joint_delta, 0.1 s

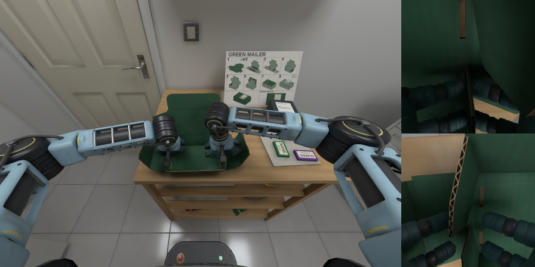R joints 84 27 -92 101 -103 97 164, 451 -95 29, 6 -21 -98, 0 98 -21, 27, tips 19 -22 109, 19 21 109, -19 22 109, -19 -22 109. L joints 76 39 -87 112 -126 89 166, 492 129 17, 37 12 -92, -6 99 11, 0, tips 19 7 108, 19 -7 108, -19 -7 106, -19 7 106. Torso joints 663. Base. Head 0 47. Camera 132 0 503, 68 0 -73, 0 -100 0

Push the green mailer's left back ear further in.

R501497501498501501501491t500505500i500495500m500495500r500505500 L498497498492504499495500t500495496i500507494m500505498r500494497 B500500500 E501500
